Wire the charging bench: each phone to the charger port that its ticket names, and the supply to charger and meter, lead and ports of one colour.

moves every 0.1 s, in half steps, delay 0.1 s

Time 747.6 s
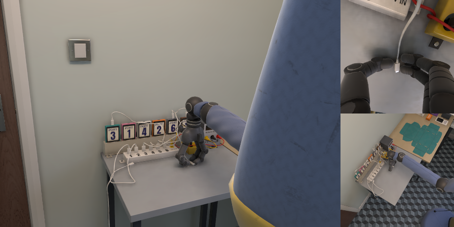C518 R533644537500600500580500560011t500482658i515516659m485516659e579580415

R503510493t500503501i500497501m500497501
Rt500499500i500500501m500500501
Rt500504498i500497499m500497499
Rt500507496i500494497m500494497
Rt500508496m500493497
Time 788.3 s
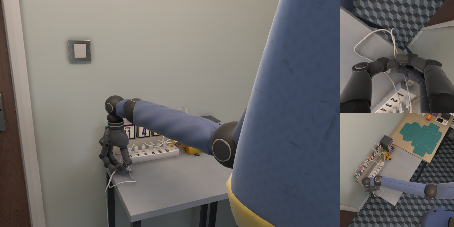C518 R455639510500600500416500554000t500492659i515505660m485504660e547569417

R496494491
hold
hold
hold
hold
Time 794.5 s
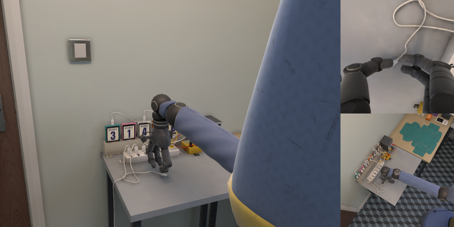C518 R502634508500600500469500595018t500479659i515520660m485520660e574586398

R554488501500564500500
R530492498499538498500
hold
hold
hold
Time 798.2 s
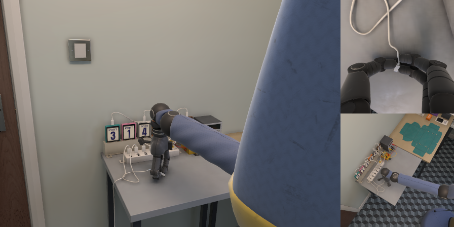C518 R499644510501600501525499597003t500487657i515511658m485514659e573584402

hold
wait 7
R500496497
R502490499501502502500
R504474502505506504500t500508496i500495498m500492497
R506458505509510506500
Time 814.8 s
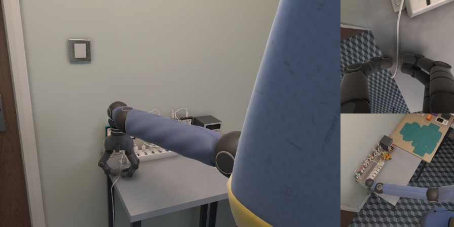C518 R459643507500600500600500501018t500479658i515520660m485519660e547572411

Ri500495500m500495500
Rt500504500i500495500m500495500
R500498497t500504500i500495500m500495500
Ri500495500m500495500
Rt500503500i500495500m500495500
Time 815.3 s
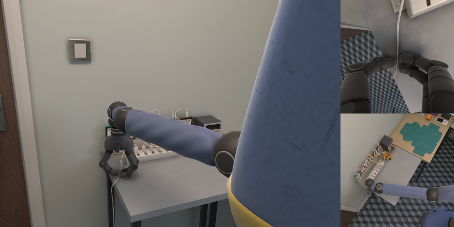C518 R459644507500600500600500501006t500485659i515513660m485513660e547572411

Rt500504500i500495500m500495500
Rt500504500i500495500m500495500
Rt500504500m500497500
R500498497t500504500i500495500m500495500
R500500497t500504500i500495500m500495500
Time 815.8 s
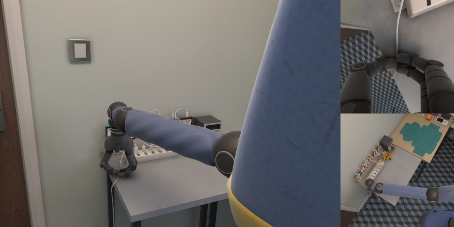C518 R459644507500600500600500501000t500489659i515507660m485507660e547572411

Rt500504500
Rt500505500
R500502497502500499500t500501499i500498499m500498499
R500502497t500503498i500497498m500496498
Rt500505496i500495497m500495497
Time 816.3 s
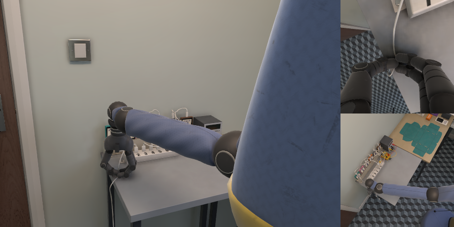C518 R459643507500600501600500501000t500491659i515505661m485505661e548572411

Ri500495497m500494497
R502496496i500495497
R505490494500502500500
R510484490498506501500
R517478486498510501500
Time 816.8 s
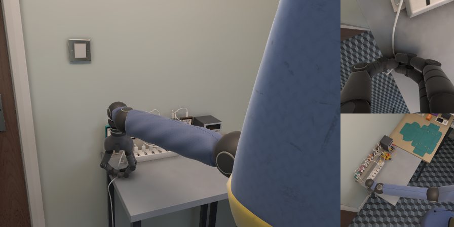C518 R460643507500600500600500500000t500491659i515504660m485503660e549573411

R523476481500512500500
R529478479500514500500
R529482479500514500500
R526486481499514498500
R520490486499510498500
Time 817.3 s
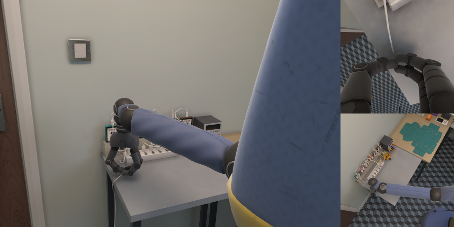C518 R467638502499600500599501488000t500491659i515504660m485503660e556577407

R513492491500506500500
R507496493
hold
hold
R500498497
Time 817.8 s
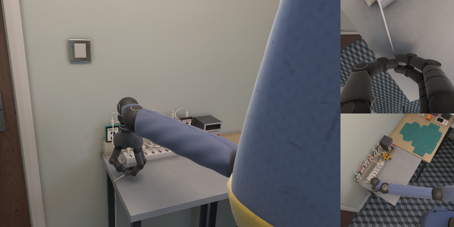C518 R469637501499600500599501484000t500491659i515504660m485503660e558578406

hold
hold
hold
hold
hold
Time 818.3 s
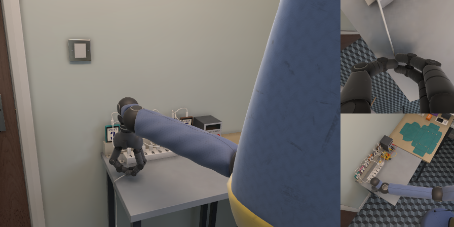C518 R469637501499600500599501484000t500491659i515504660m485503660e558578406

hold
hold
R505496494500504500500
R509496489500506500500
R518496480500508500500
R525496473499512498500
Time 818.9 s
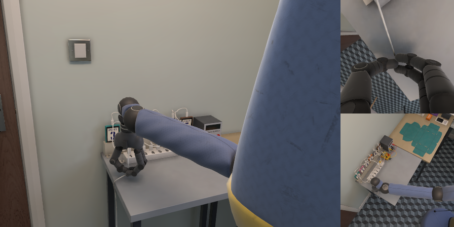C518 R470637500499600500598501482000t500491659i515504660m485503660e560579405

R532498462499516498500
R535500456499518498500
R534502451499518498500
R531502454499516498500
R524504458499510498500
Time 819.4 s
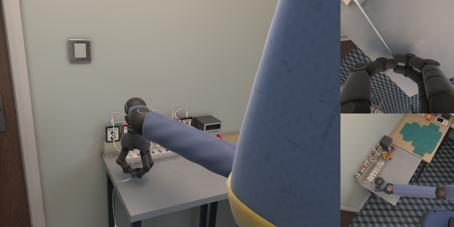C518 R478635495499600501595501467000t500488659i515499658m485501659e569583403

R518508460496506498500
hold
R502496499500502500500i500499500
hold
R500500500t500501500i500505502m500505501
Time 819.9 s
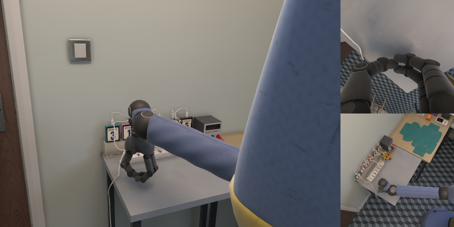C518 R481636489500600500593500463000t500491659i515501658m485502659e571585400

Rt500501500
Rt500500499
Rt500500499
Rt500501499i500501500
Rm500499499
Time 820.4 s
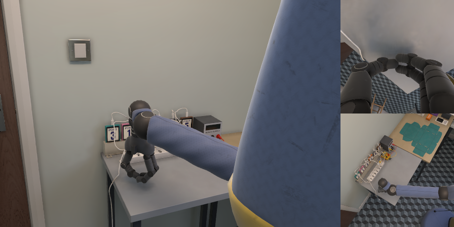C518 R481636490500600500593500463000t500491659i515505660m485506660e571585401

Rt500502499i500499499
Rt500502499m500498499
Rt500501500i500499500m500499500
Ri500500501
Ri500500501
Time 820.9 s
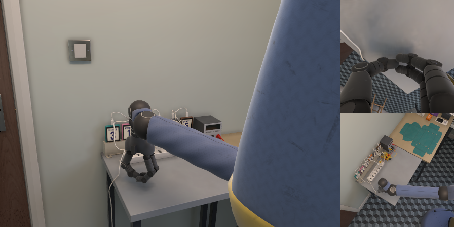C518 R481637490500600500593500463000t500492659i515505660m485506660e571585401

hold
Rt500500499m500500499
Ri500500499
hold
Rt500501500
Rt500501500m500499500
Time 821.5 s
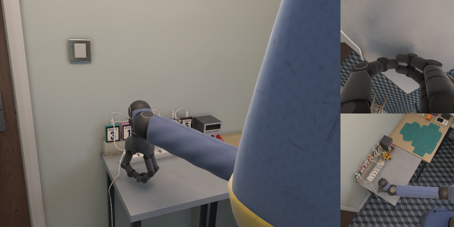C518 R481637490500600500593500463000t500492658i515506659m485506659e571585401

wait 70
R495492503500498500500
R490484510500494500500t500498500i500502500m500502500
R479474522500488500500t500492501i500509501m500509501
R472468533500484500500t500485502i500515501m500515500
R462466544500482500500t500486500i500514500m500514500
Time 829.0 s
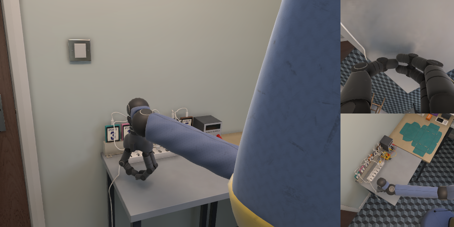C518 R477633494500600499596500470006t500485659i515513660m485513660e567582405

R457470553502480499500
R451474559503478500500
R451482559501478502500i500502500m500502500
R455492554501482502500
R459498549501484502500
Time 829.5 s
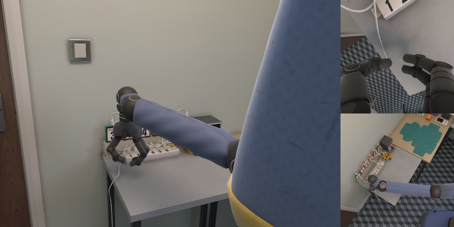C518 R466628508500600499599499487024t500476659i515522660m485522660e552572415

R466508542503486500500
R474516533503488500500
R485526520
R493530510501496502500
R496532505
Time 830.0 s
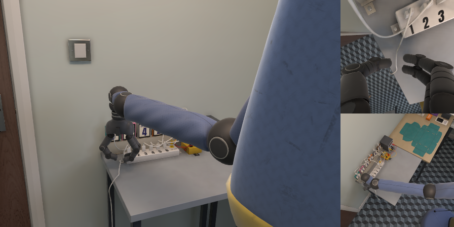C518 R459633518501600500600499497024t500476659i515522660m485522660e543565420

R498532501
R500530497
R500524497
R500516497
R500510497
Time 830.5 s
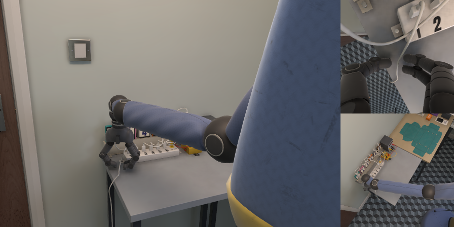C518 R458641518500600500600500498024t500476659i515522660m485522660e542565419

hold
hold
hold
Rt500506500i500495500m500495500
hold
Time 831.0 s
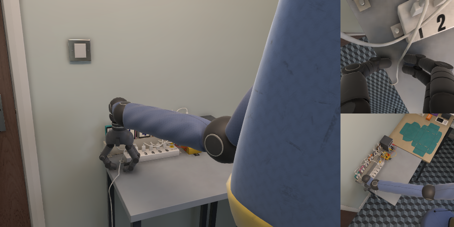C518 R458643518500600500600500498023t500477659i515522660m485522660e542565419

Rm500495500
Rt500504500i500495500m500495500
Ri500495500m500495500
Rt500503500m500495500
Rt500503500i500495500m500495500
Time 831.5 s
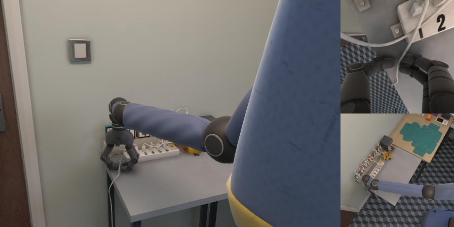C518 R458643518500600500600500498008t500483659i515514660m485514660e542565419

Rt500504500i500495500m500495500
Rt500504500i500495500m500495500
Rt500504500i500495500m500495500
Rt500505500m500497500
Rt500500499i500499500m500499500
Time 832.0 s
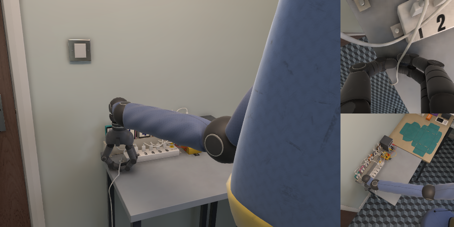C518 R458643518500600500600500498000t500489659i515507660m485507660e542565419

Rt500502498i500498499m500498499
Rt500504497i500497498m500496498
Rt500506497i500495498m500495497
hold
Rm500496498
R502496496
R506494491
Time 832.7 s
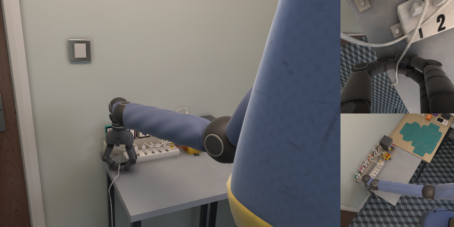C518 R458642518500600500600500498000t500492657i515505659m485504659e542565419

R513492484500504500500
R520490476500506500500
R525488470500508500500
R532488462500508500500
R533488460500510500500
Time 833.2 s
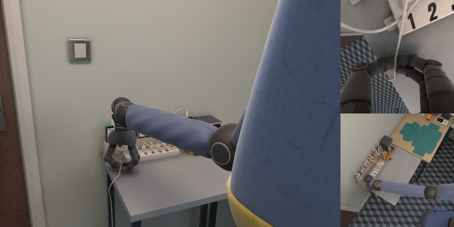C518 R463641513500600500600500493000t500492657i515505659m485504659e549571413

R534490458499512498500t500504498
R535490460499514498500
R538492461499516498500
R538494461500516500500
R538494461500516500500i500497498e541524475
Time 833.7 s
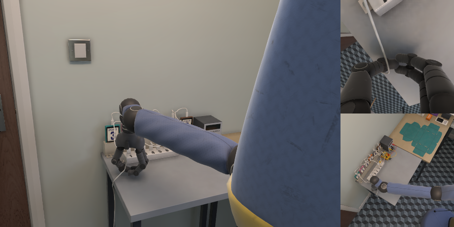C518 R472639503500600500598500481000t500493657i515505659m485504659e560579407

R535494460499516498500e540522477
R537494459499516498500e538518481
R539494462499516498500e539516482
R541492464500516500500i500497499
R542494465500516500500
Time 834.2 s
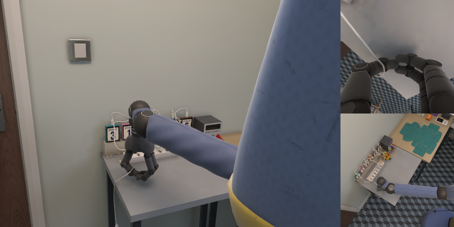C518 R482638493500600500594500467000t500493657i515504659m485504659e572585400

R543492467500516500500
R542492473499514498500
R538494478499512498500
R529494482500510500500
R521496485500506500500
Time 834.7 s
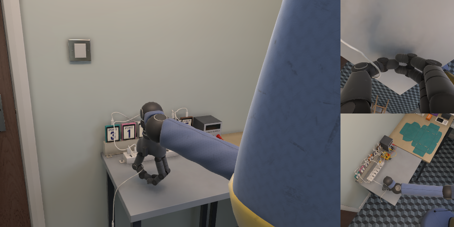C518 R493637487500600500589500455000t500493657i515504659m485504659e583588397

R511496492499504498500
R505496497
R500496497500500500500
hold
hold
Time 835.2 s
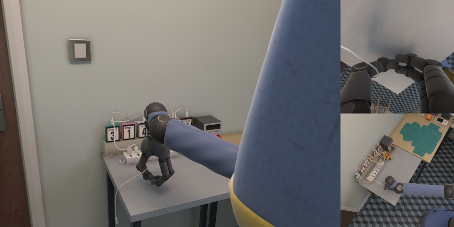C518 R495636485500600500588500453000t500493657i515504659m485504659e584588396

hold
hold
R500498497
hold
hold
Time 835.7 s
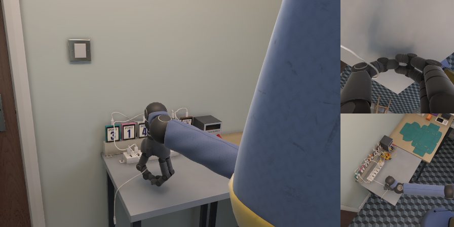C518 R495637485500600500588500453000t500493657i515504659m485504659e584588396

hold
hold
hold
hold
hold
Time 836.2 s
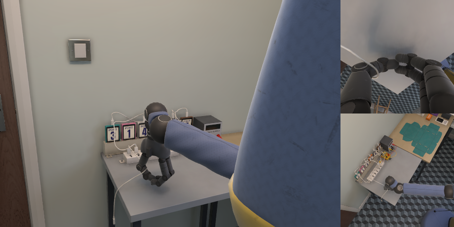C518 R495637485500600500588500453000t500493657i515504659m485504659e584588396

hold
hold
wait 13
R505496497
R514496495500498500500
R524498493
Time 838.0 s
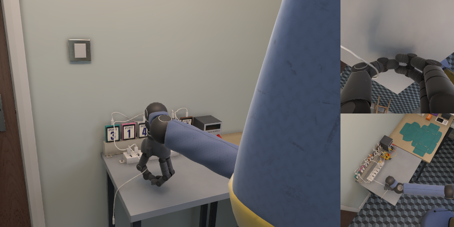C518 R496636485500600500588500453000t500493657i515504659m485504659e585589396

R532498490500496500500
R539498489501494502500
R543496489501494502500
R546498489500492500500
R547498494502492499500
